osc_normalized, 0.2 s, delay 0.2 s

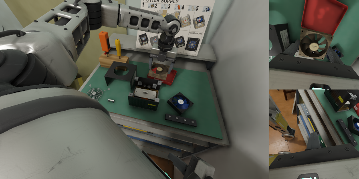R 231 -13 28, 17 76 -63, 86 20 47, 0. L 503 261 133, -1 0 -100, 37 -93 0, 91. Base. Head 44 51. Camera 95 53 501, 45 44 -78, 69 -72 0

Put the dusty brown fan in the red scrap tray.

[0.000, 0.000, 0.000, 0.000, 0.000, 0.000, 1.00, 0.191, 0.020, -0.137, -0.003, -0.002, -0.048, -0.48, 0.000, 0.000, 0.000, 0.000, 0.000]
